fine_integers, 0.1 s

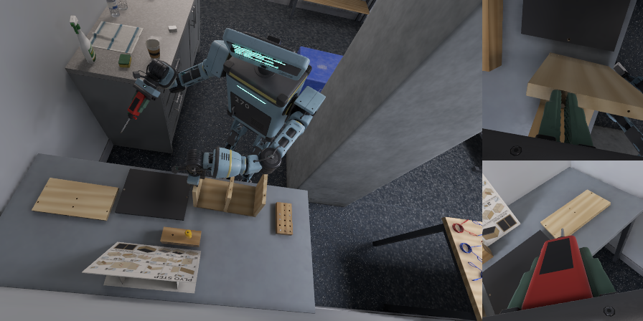R 491 -399 1159, 82 0 -58, -1 -100 0, 42. L 564 25 1020, 2 1 -100, -88 -48 -2, 6. Base. Camera 888 328 2058, -47 -17 -87, -57 81 15
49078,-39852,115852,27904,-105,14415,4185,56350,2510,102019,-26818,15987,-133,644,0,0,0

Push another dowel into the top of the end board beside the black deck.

49124,-39841,116028,27887,-104,14449,3188,56229,2572,101298,-26794,15972,-21,0,-19,2,-1
